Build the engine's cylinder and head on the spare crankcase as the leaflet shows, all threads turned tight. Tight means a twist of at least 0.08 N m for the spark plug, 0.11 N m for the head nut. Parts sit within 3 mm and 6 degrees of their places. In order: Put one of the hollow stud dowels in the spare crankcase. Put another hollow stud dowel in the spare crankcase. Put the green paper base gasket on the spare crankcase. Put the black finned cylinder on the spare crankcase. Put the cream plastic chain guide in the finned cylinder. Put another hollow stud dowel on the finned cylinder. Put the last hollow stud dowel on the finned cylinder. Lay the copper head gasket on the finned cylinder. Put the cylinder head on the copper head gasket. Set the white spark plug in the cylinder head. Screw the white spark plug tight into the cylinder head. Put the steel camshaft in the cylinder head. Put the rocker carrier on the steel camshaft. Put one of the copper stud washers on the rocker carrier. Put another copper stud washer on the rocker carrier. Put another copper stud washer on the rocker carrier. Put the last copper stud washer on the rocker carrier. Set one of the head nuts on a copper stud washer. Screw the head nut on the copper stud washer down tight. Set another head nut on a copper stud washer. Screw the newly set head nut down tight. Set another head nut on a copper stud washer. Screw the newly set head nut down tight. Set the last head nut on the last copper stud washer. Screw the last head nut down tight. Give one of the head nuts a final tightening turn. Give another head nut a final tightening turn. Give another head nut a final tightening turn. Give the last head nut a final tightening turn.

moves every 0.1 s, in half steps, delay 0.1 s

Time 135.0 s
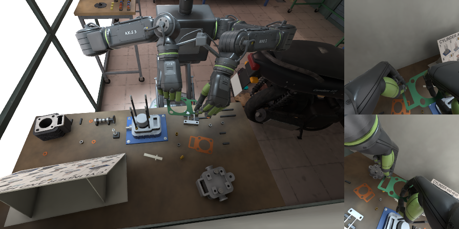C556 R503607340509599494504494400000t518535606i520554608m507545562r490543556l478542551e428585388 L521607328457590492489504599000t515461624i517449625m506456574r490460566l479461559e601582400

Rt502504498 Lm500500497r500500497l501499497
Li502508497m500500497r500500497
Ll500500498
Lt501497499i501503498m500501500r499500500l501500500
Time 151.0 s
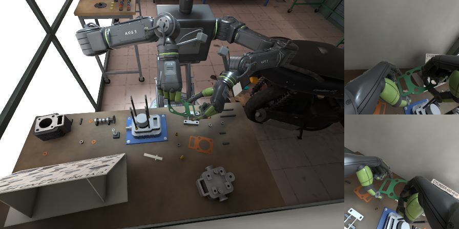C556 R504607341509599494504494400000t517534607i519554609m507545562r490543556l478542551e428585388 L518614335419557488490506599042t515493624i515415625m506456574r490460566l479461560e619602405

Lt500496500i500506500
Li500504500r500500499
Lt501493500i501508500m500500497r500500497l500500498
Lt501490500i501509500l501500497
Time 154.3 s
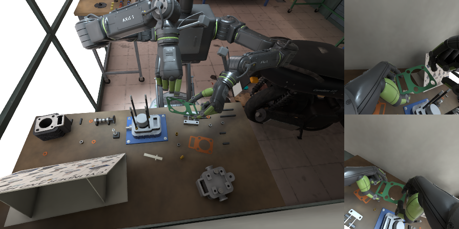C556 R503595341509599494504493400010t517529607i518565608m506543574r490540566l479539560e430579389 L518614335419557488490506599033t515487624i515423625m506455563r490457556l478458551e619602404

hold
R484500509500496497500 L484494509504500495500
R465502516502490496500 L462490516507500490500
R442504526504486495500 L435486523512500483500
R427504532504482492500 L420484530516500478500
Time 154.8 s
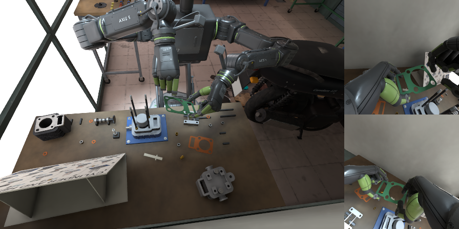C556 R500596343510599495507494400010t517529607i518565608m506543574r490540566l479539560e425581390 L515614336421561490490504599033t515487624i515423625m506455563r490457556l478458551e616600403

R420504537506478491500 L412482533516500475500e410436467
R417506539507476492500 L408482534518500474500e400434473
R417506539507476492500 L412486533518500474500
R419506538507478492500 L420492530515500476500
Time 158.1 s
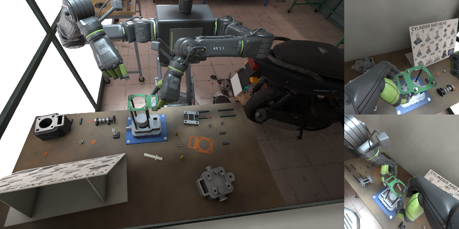C556 R458600363524596510545498410010t517529607i518565608m506543574r490540566l479539560e391600420 L483622349445583507490485598033t515487624i515423625m506455563r490457556l478458551e581586392

L501506502
L501514502
L502528503
L502540503
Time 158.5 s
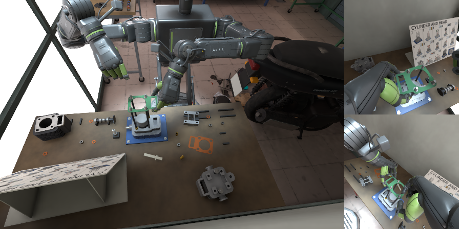C556 R458600363524596510545498410010t517529607i518565608m506543574r490540566l479539560e391600420 L483625349445583507490485598033t515487624i515423625m506455563r490457556l478458551e581587392

L501550502
L501554502
L501556502e498522494
L503556500500500500500
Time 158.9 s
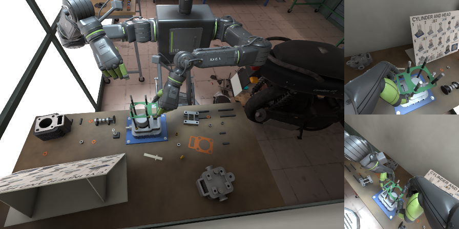C556 R458600363524596510545498410010t517529607i518565608m506543574r490540566l479539560e391600420 L483636349445583507490485598033t515487624i515423625m506455563r490457556l478458551e582592391

L502556503
L502554503
L501544502
L501534502
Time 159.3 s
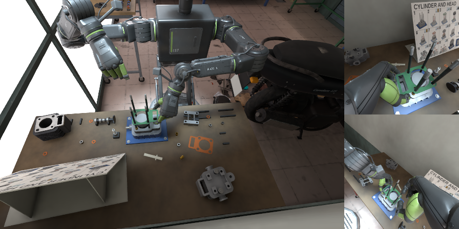C556 R458600363524596510545498410010t517529607i518565608m506543574r490540566l479539560e391600420 L483648349445583507490485598033t515487624i515423625m506455563r490457556l478458551e582598389

L501524502
L501516502
hold
hold
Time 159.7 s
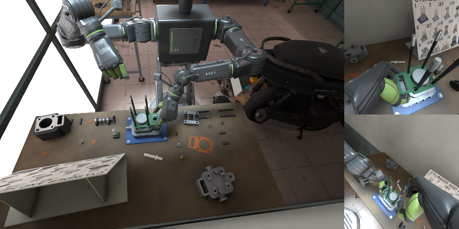C556 R458600363524596510545498410010t517529607i518565608m506543574r490540566l479539560e391600420 L483654349445583507490485598033t515487624i515423625m506455563r490457556l478458551e582602389

L502498503
hold
hold
hold
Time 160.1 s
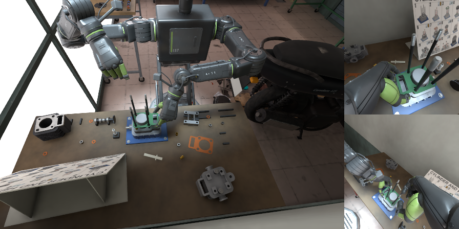C556 R458600363524596510545498410010t517529607i518565608m506543574r490540566l479539560e391600420 L483654349445583507490485598033t515487624i515423625m506455563r490457556l478458551e582602389

L501500502
L502504503503500500500
L502506503
L502506503
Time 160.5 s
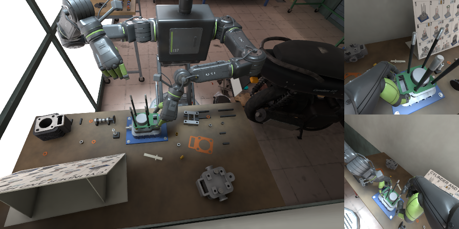C556 R458600363524596510545498410010t517529607i518565608m506543574r490540566l479539560e391600420 L483655349445583508490484598033t515487624i515423625m506455563r490457556l478458551e582603389

L502506503
L501498502
hold
hold
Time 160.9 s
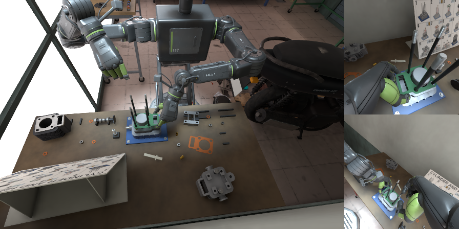C556 R458600363524596510545498411010t517529607i518565608m506543574r490540566l479539560e391600420 L483655349445583508490484598033t515487624i515424625m506455563r490457556l478458551e582603389

hold
hold
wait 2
Lt500496500i501503500
Lt500501500i500499500
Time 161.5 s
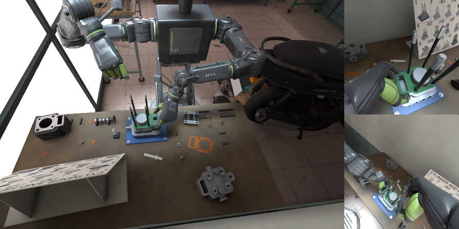C556 R458600363524596510545498410010t517529607i518565608m506543574r490540566l479539560e391600420 L483655349445583508490484598033t515487624i515424625m506455563r490457556l478458551e582603389

Lt500502500i500498500
Lt500504500i499496500
L502498503t500511500i499487500m500501503r500502502l500501502
Li500484500m500501507r500501504l501503503
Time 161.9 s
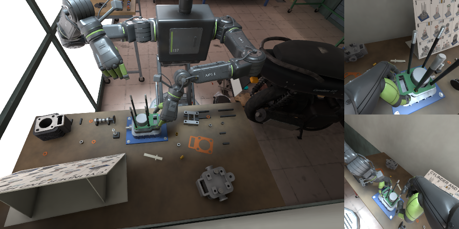C556 R458600363524596510545498410010t517529607i518565608m506543574r490540566l479539560e391600420 L483655349445583508490484598038t514491624i515421625m506455563r490457556l478458551e582603389

Lt500505500i500484500m500501509r500502507l501502505
Li500494500
Li500501500m500500504r500500504l500500502
Li500504500m500500503r500500502l500500502
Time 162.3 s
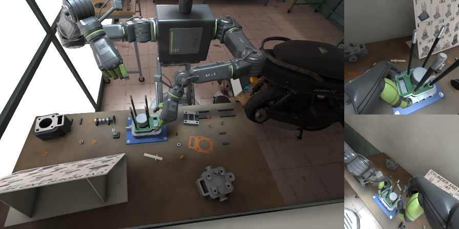C556 R458600362524596510545498410010t517529607i518565608m506543574r490540566l479539560e391600420 L483655349445583508490484598052t514498624i515405625m506457572r490459563l479461556e582603389

Lr500500502
Lr500500502
Lr500500502l501500502
hold
Lr500501501
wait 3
L501490502
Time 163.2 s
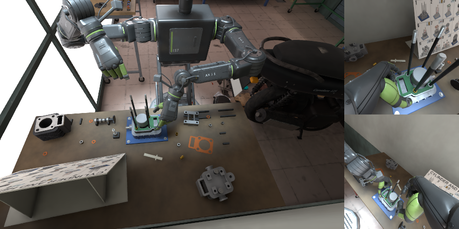C556 R458600363524596510545498410010t517529607i518565608m506543574r490540566l479539560e391600420 L483655349445583508490484598050t515498624i515409625m506457574r490460566l479461559e582603389

L501480502
L501460502
L502438503
L502418503
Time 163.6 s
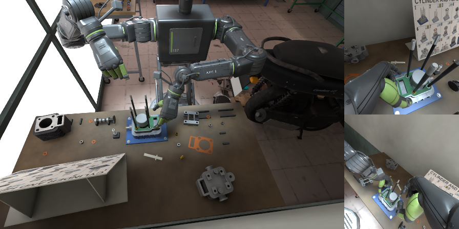C556 R458600363524596510545498410010t517529607i518565608m506543574r490540566l479539560e391600420 L483649349445583508490484598050t514498624i515409625m506457574r490460566l479461559e582601389

L502404503e497446510
L502398503
L500396503
L500406503
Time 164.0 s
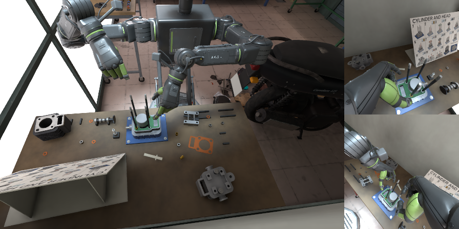C556 R458600363524596510545498410010t517529607i518565608m506543574r490540566l479539560e391600420 L483629349445583508490484598050t514498624i515409625m506457574r490460566l479461559e582591391

L502418503
L502434503e490468510
L502452503e492474509
L501470502
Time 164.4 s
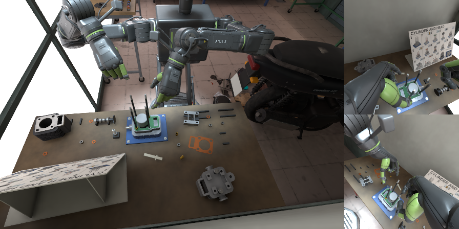C556 R458600363524596510545498410010t517529607i518565608m506543574r490540566l479539560e391600420 L483613349445583508490484598050t514498624i515409625m506457574r490460566l479461559e580583393

L501486502
hold
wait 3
Rt501496505i499505507m500500506r500499502
Rt501485514i498518515m499504522r500499516l501498506
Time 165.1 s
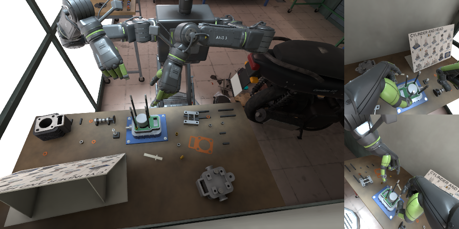C556 R458600363524596510545498410010t517529607i518565608m506543574r490540566l479539560e391600420 L483610349445583508490484598050t514498624i515409625m506457574r490460566l479461559e579581394

Rt501470518i500531516m498527544r498512541l500502528
Rt499467511i502531508m498550543r497547552l496528546
Rt498474502i504518501m499558527r496567537l493557538
Rt497487498i504510498m500535509r500549515l493559515
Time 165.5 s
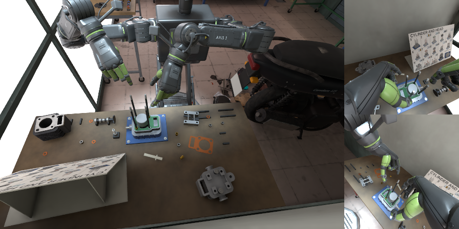C556 R458600363524596510545498411064t518502625i517596626m504566618r488552608l479541589e391600420 L483611349445583508490484598050t514498624i515409625m506457574r490460566l479461559e579581394

Rt498493499i503505499m500518500r501525500l497537498
Rr501509498l499515495
Rm500504499r500505499
Rl500504498
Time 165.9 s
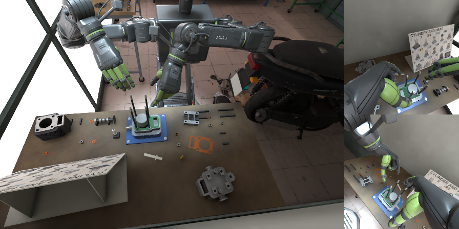C556 R458600363524596510545498410096t515487623i521606624m504605625r488604622l472600604e391600420 L483611349445583508490484598050t514498624i515409625m506457574r490460566l479461559e579581394

L508498504
L523496508499502498500
L544494515498504497500
L568492521496506495500
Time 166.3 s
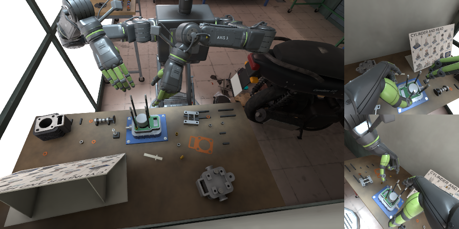C556 R458600363524596510545498410096t515487623i521606624m504606625r488607622l472604602e391600420 L485610350445583508490484598050t514498624i515409625m506457574r490460566l479461559e581581394

L586490525498508494500
L596488528497510492500e583500528
L598488531497510492500e584498535
L598490531497510492500e583504541
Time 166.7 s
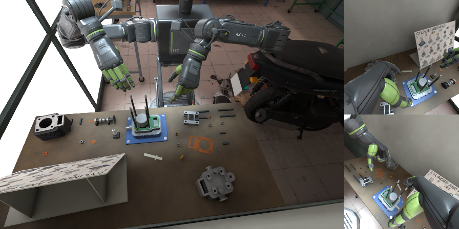C556 R458600363524596510545498411096t515487623i521606624m504606625r488607622l472604602e391600420 L502609354449586509495487599050t514498624i515409625m506457574r490460566l479461559e597582398

L600490530496510491500
L600490530496510491500
L601490532496510491500
L600492530497510492500
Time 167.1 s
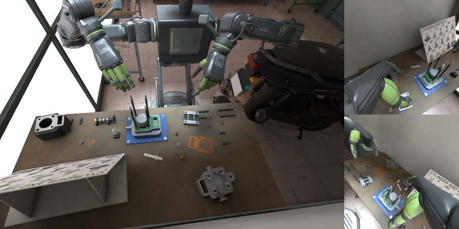C556 R458600363524596510545498410096t515487623i521606624m504606625r488607622l472604602e391600420 L524607360455589509502491600050t514498624i515409625m506457574r490460566l479461559e615584407

L600490530497510492500
L600490530496510491500e559514563
L600488530496510491500
L600488530497510492500
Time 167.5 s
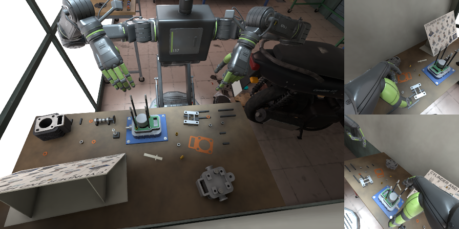C556 R458600363524596510545498410096t515487623i521606624m504606625r488607622l472604602e391600420 L546606366461592509509494599050t514498624i515409625m506457574r490460566l479461559e630588420

L601492532497510492500
L601490532496510491500
L598490531496510491500
L593490528497510492500
